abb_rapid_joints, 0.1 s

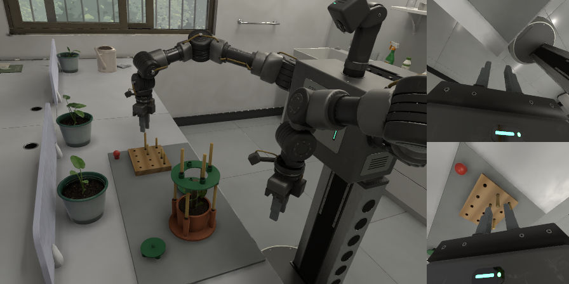R joints 105 47 -127 65 -69 20 -31, 576 -527 143, 0 1 -100, -64 -77 0, 26. L joints 123 30 -114 135 -65 16 133, 391 200 247, 0 0 -100, -87 -50 0, 30. Torso joints 703. Base. Camera 814 666 773, -38 -78 -49, -92 39 8
T_ROB_R: MoveAbsJ [104.7,46.8,-127.4,65.4,-69.5,20.2,-31.2], vmax, fine, tool0;
T_ROB_R: g_MoveTo 26.0;
T_ROB_L: MoveAbsJ [123.0,29.7,-113.7,135.5,-65.4,15.6,133.2], vmax, fine, tool0;
T_ROB_L: g_MoveTo 29.8;
Set_torso [703.3];
Set_base [0.0,0.0,0.0];

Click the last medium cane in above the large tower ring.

T_ROB_R: MoveAbsJ [104.0,46.8,-127.2,65.5,-69.0,19.9,-30.9], vmax, fine, tool0;
Set_base [0.1,0.0,0.0];
